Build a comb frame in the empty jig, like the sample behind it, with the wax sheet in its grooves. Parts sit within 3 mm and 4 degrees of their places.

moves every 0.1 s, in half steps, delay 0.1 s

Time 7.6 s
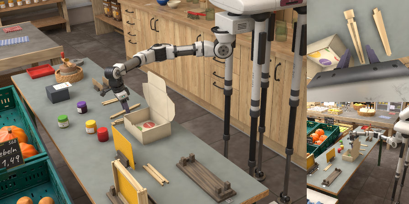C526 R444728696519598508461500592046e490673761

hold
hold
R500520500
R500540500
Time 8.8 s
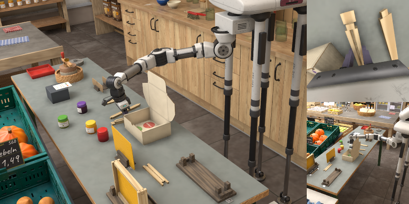C526 R444742697519598507461501592025e491680762

R500500500
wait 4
R491484505
R480464515
R469436524
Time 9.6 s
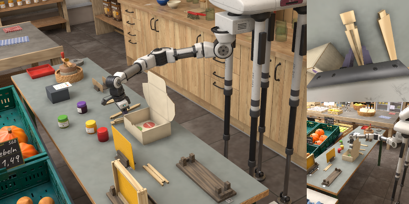C526 R442740698519598507461501592024e491679762

R466416531
R468396538
R478386539500496500500
R487386534496480507500e504426527
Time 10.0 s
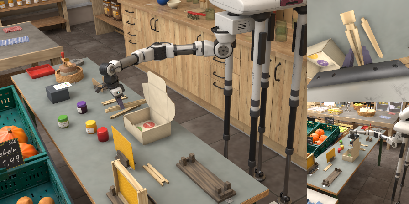C526 R436723704519598507461501592024e490671762

R492396528493460515500e511426546
R498410521492448519500
R500422516493444520500
R502434510496444520500
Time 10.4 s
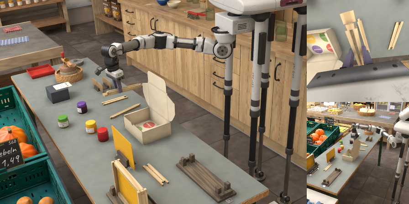C526 R435703709507600506437500578024e492657770

R504436508496442520500
R505438507499442520500
R508438506502444523500
R510440503505444522500
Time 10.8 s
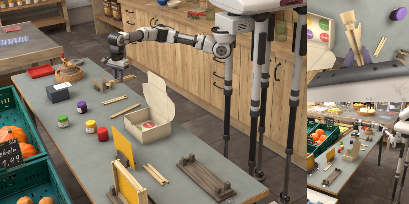C526 R436690711490599504412490547024e495650778

R512438502508444522500
R514438502509444521500
R518434500510446522500
R521428500515448523500e519476527
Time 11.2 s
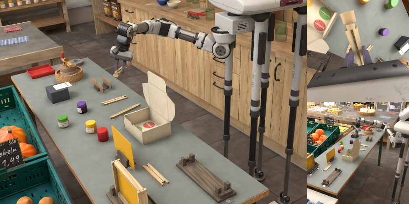C526 R438678711474596502404474509024e498643785

R524424499516450521500e516478519
R525430498513462516500
R521440500508476509500
R514464499503488505500
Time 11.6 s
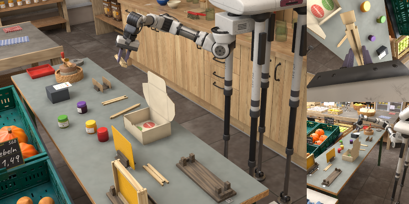C526 R443663711460592500410462478024e502638789

hold
hold
R498500499
hold
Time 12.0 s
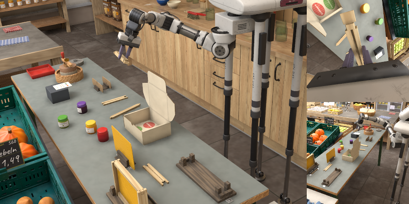C526 R444660711459591500412460474024e503636790

hold
B500503500
B501506501
B501509502
B502512503
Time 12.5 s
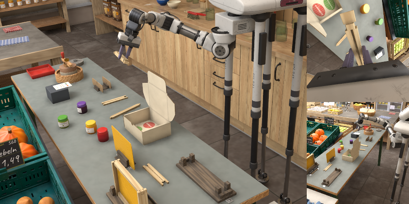C526 R444660710459591500412460474024e503636788

B502515503
B502519503
B502521504
B503524505
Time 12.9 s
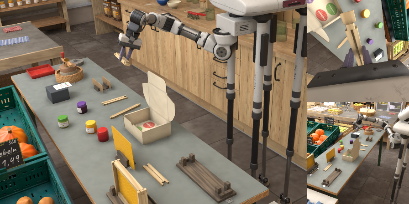C526 R446660703459591499412461474024e504636782

B504527505
B504530505
B504532506
B504534507
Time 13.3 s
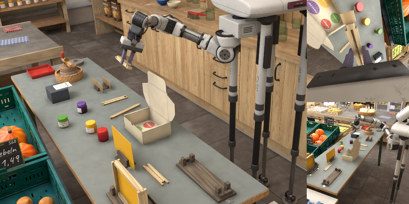C526 R449660690459591499412461472024e506636769

B504536507
R500500500 B504539507
B505541507
B505543508
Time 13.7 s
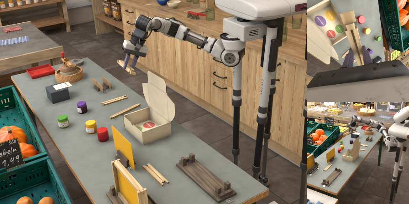C526 R454660672459591498413461471024e510636753

B505544508
B505545509
B506546509
B506547509
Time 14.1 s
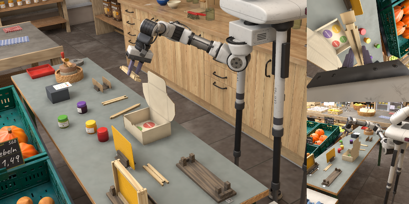C526 R460660651459591497414461469024e514636733

B506549509
B505549509
B505550509
B506549509
